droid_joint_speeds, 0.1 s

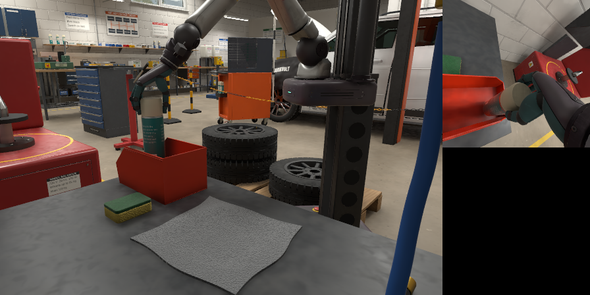R joints -21 42 9 90 128 -19 -119, 612 257 218, 0 0 -100, 99 17 0, 56, tips 15 11 124, 22 83 125, 4 82 125, -12 74 122, -28 76 109. Torso joints 583. Camera 430 1182 346, -3 -97 -26, -100 3 0

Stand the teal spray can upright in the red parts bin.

[-0.10, 0.07, -0.14, 0.01, -0.06, 0.11, 0.12, 0.57, 0.000, 0.000, 0.000, 0.000, 0.000, 0.000, 0.000, 0.000, 0.000, 0.000, 0.000, 0.000, 0.000, 0.000, 0.000, 0.002]
